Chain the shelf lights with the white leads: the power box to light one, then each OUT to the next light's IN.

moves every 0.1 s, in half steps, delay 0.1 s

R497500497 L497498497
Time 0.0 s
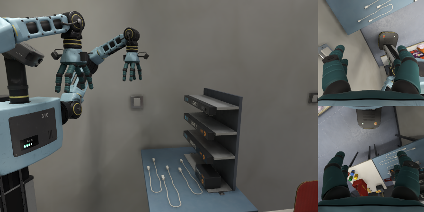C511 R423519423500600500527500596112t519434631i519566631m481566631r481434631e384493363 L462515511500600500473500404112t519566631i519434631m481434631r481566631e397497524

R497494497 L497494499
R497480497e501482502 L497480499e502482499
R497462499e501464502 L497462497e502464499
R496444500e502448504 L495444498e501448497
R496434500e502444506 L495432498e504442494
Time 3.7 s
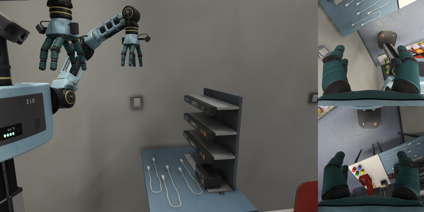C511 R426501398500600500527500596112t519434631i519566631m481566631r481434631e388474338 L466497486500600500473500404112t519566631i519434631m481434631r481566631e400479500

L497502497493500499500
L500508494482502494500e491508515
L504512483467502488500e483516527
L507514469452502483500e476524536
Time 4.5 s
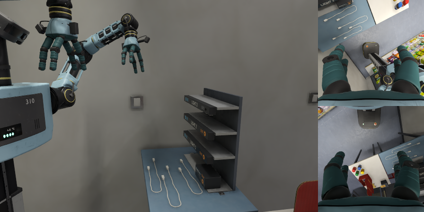C511 R426501398500600500527500596112t519434631i519566631m481566631r481434631e388474338 L469499475514587453470458414112t519566631i519434631m481434631r481566631e394486510

L507428406358488487500e470590575
L508404419346482505500e478604574
L514404445343474534500e484612567
L527430476351472568500e491612558
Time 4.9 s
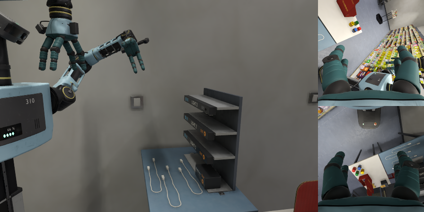C511 R426501399500600500527500596112t519434631i519566631m481566631r481434631e388474338 L471488462522537410472414458112t519566631i519434631m481434631r481566631e390497519

L540468497362478600500e498608546
L553504502369490623500e504606537
L562536492375504638500e511598528
L571566473382514650500e525594520
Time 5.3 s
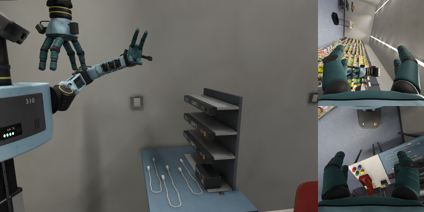C511 R426501399500600500527500596112t519434631i519566631m481566631r481434631e388474338 L479482461533471410534415540112t519566631i519434631m481434631r481566631e389518528

L581604445395520660500e542588513
L585644411410522669500e560576503
Re502500504 L575678378426522673500e572564496
L552702353441520676500e580546491
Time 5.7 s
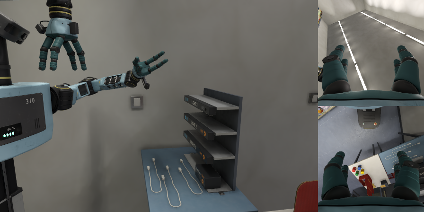C511 R426501399500600500527500596112t519434631i519566631m481566631r481434631e388474338 L492498453553463424580491559112t519566631i519434631m481434631r481566631e394529530

Re500502504 L524718343448512684500e587530481
L500726353453502695500
L480722378455486700500
Re501498502 L459716405460470698500e590482465
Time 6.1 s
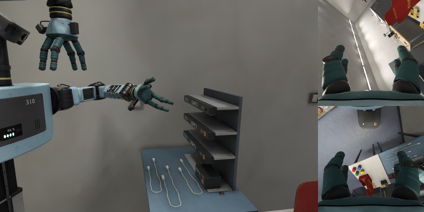C511 R426501398500600500527500596112t519434631i519566631m481566631r481434631e388474339 L498537427566510426531587539112t519566631i519434631m481434631r481566631e412535526

R496500500 L438700433472458689500e580474463
L420676459485448673500e572466460
L408654482499442656500e564466461
L400630498513440637500e558466461
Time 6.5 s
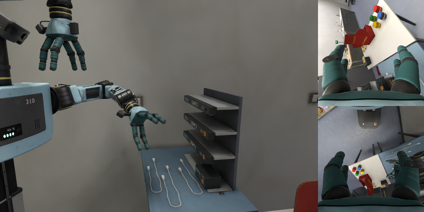C511 R426501399500600500527500596112t519434631i519566631m481566631r481434631e388474339 L489566419550556434443579523112t519566631i519434631m481434631r481566631e421532522

L398606510520442617500e549468462
L404582518527446597500e541470468
L414562522528452579500e534472471
L427544523528462562500e527478476
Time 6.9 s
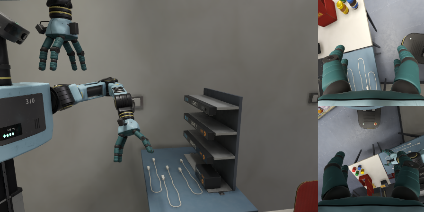C511 R426501399500600500527500596112t519434631i519566631m481566631r481434631e388474339 L470585421518588455402520500112t519566631i519434631m481434631r481566631e430526515

L446528520523470545500e520482481
L464516513516480528500e515490485
L479508507e509494490
hold
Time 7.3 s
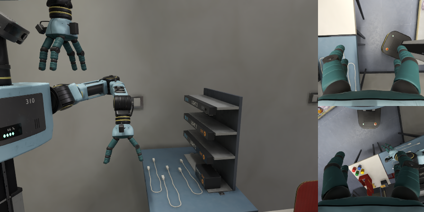C511 R426501399500600500527500596112t519434631i519566631m481566631r481434631e388474339 L463589425505594466401501487112t519566631i519434631m481434631r481566631e433524513

hold
hold
L499498498500500500500
hold
B502500502
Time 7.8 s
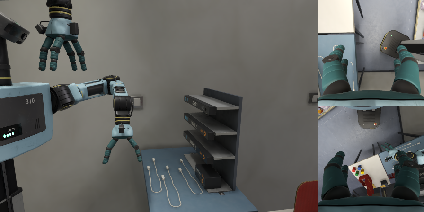C511 R426501399500600500527500596112t519434631i519566631m481566631r481434631e388474339 L463590425504594467401500487112t519566631i519434631m481434631r481566631e433524513

B508502510
B518505522
B529508535
B538510546
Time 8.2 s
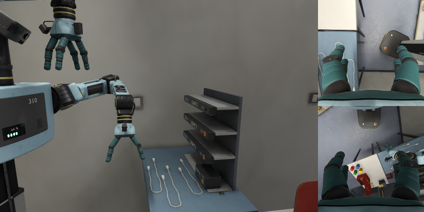C511 R432501402500600500521500598112t519434631i519566631m481566631r481434631e399474341 L468589431507594467402501481112t519566631i519434631m481434631r481566631e434524517

B545512554
B549514559
B551515562
B550514561
